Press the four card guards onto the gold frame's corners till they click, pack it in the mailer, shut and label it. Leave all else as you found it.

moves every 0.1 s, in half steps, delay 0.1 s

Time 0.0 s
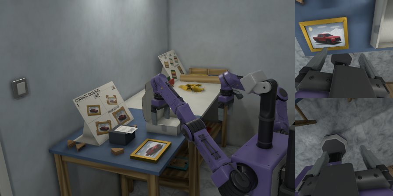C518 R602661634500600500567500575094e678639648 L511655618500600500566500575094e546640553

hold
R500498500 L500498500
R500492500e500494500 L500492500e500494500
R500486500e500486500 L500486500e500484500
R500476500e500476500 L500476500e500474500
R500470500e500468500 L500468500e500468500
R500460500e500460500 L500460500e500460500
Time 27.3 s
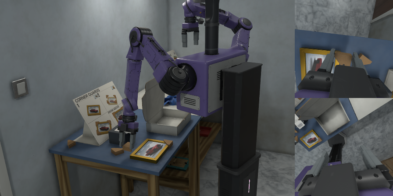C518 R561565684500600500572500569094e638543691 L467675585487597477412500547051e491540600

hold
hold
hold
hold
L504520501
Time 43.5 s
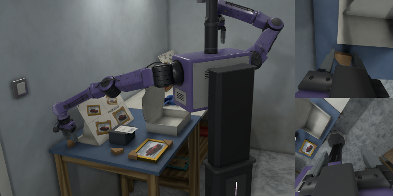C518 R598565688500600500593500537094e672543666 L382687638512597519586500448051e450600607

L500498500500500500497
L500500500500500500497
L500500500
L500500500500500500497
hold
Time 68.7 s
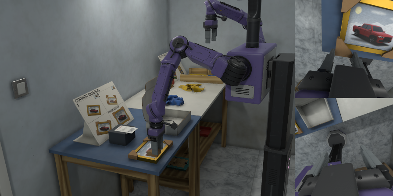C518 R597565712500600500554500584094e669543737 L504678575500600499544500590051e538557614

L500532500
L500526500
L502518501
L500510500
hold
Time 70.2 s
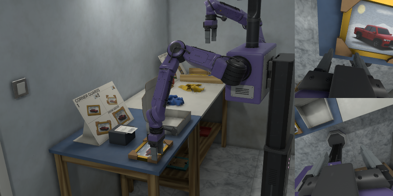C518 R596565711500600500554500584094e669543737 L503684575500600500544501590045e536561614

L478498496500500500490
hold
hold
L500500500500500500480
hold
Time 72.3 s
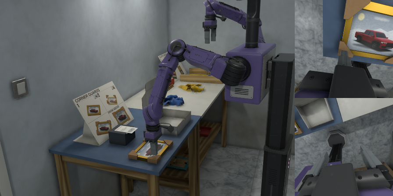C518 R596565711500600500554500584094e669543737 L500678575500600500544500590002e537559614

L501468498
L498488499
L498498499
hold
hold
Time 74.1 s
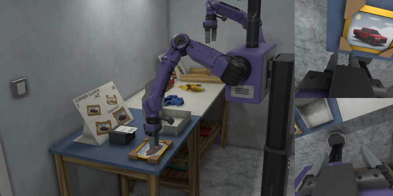C518 R596565711500600500554500584094e669543737 L500671575500600500544500590032e540553615

L487510508503526512500
L483514510502532514500
L482514512502540518500
L481514513499546519500e484482464
L482514514498550520500e483478456
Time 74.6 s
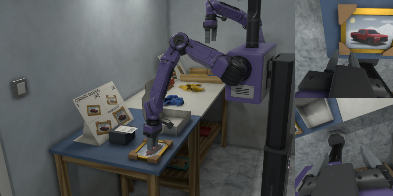C518 R596565711500600500554500584094e669543737 L497673576492600503561503579032e538552611

L484514515493552520500e482478450
L487514515489554519500e483478448
L494512515484556515500e484478444
L503510517481558509500e485478442
L512508518479558505500e488480442
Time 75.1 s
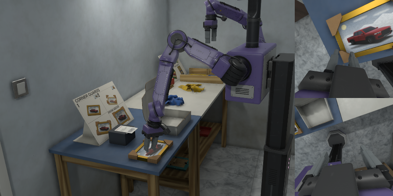C518 R596565711500600500554500584094e669543737 L494676579479598503585517549032e534547600

L519504521481558499500e489482440
L527502524480558493500e491484441
L535500527484558488500e492484443
L539498531486556485500e494488444
L543496533491554481500e495490445
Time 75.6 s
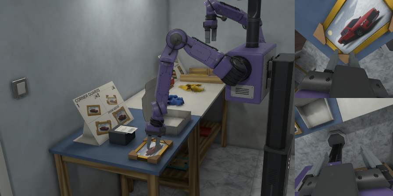C518 R597565711500600500554500584094e669543737 L498677584480598498598520506032e532543588

L544492534492550480500e497492449
L543490536497546480500e497494453
L540488534498542482500e496496460
L533488529502536484500e499498467
L526490522502528487500e499498474
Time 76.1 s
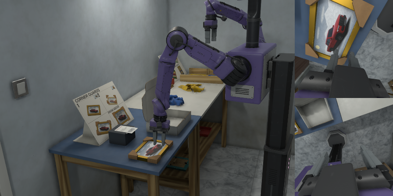C518 R597565711500600500554500584094e669543737 L507676592493600498595506469032e532541578

L518494516503518490500e498500482
L511496508502510494500
hold
hold
hold
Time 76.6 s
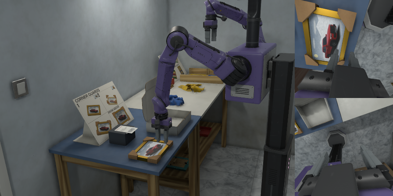C518 R596565711500600500554500584094e669543737 L511674595500600500590500456032e532541574

L499524502
L497548500
L497562500
L497556500
L498546499
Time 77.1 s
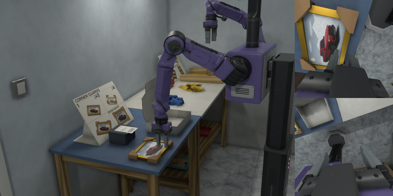C518 R597565711500600500554500584094e669543737 L511682595500600500590500456032e529546577

L501536498
L502524501
hold
hold
L498500499500500500468
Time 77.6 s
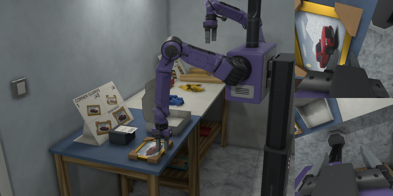C518 R597565711500600500554500584094e669543737 L511688595500600500590500456032e526552581

hold
hold
hold
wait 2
L500468500
L503438507
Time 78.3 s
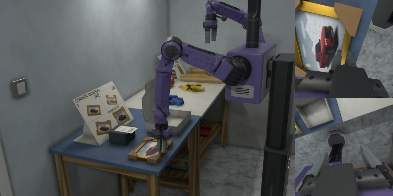C518 R596565711500600500554500584094e669543737 L511688595500600500590500456018e526552581

L513412537
L528406570
L541416604
L547434620
L551458631
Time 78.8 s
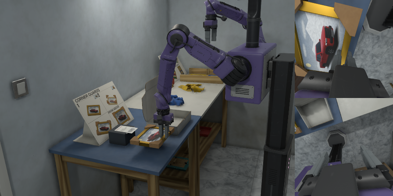C518 R597565711500600500554500584094e669543737 L515671607500600500590500457018e533539581

L552476636
L554488637
L554494637
L555496639
L555498639
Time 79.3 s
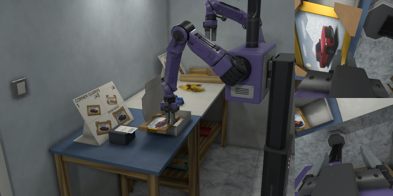C518 R596565711500600500554500584094e669543737 L526667637501600499590499456018e541537599

L554498640
L553498639
L553498635
L551498628
L543498608e522540548
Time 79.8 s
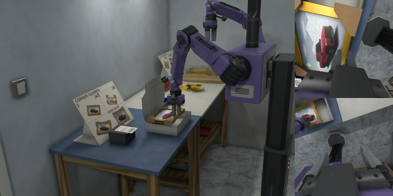C518 R596565712500600500554500584094e669543737 L538667667501600499590499456018e548544617

L532498582e509536531
L518498547e501522513
hold
hold
hold
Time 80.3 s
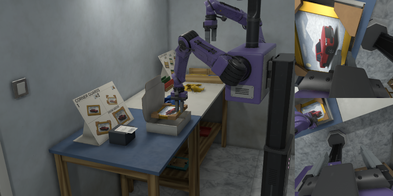C518 R596565712500600500554500584094e669543737 L543667681501600499590499456018e551551624

hold
L497516500e492516504
L493536503500500503500e484532506
L490554503
L490558503
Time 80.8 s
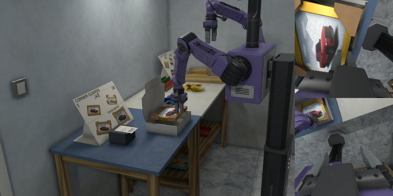C518 R597565712500600500554500584094e669543737 L542671681500600499590499456018e549553624

L492558504e487550511
L495554504e484550506
L496544502
L497536500
L497528500
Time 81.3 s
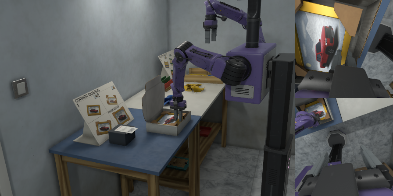C518 R596565712500600500554500584094e669543737 L541683681500600499590499456018e546564626

L500526500
L500516500
hold
hold
hold
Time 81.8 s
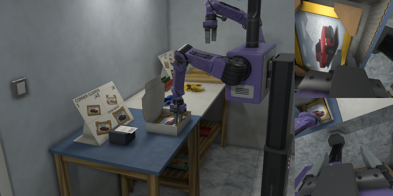C518 R597565712500600500554500584094e669543737 L540687682500600500590500456018e546568627

L500500500500500500510
L500500500500500500509
hold
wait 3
R481522509494514498500 L501466498
R462546519485528497494 L498430499501500498500
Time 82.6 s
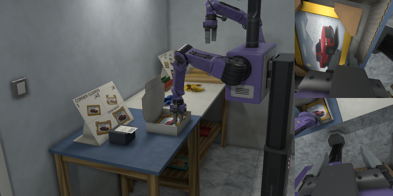C518 R596565712500600500554500584094e669543737 L540687682500600500590500456027e546568627

R435574532475546494500 L485390494505498496500
R419588540469556492492 L469372485513500492500
R410600543467562491500e450540525 L447366474521500488500
R405602543466566493490e448544524 L431366465529500484500
R404604544466566493500e448544521 L423370459533500482500
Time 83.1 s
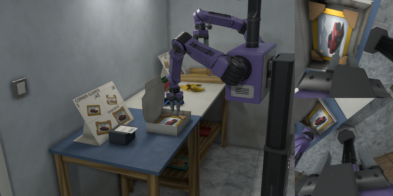C518 R582582719503598480581510558070e662548741 L535663679504600509590500457027e542552616

R403602546466566493491e447540516 L419370459534500483500
R403602549466566493500e443542513 L419370459534500483500
R403604549466568493491e443544511 L419370459534500483503
R402602550466568493500e438546507 L419370459536502481500
R400602549466566493491e436550503 L419370459536502481500
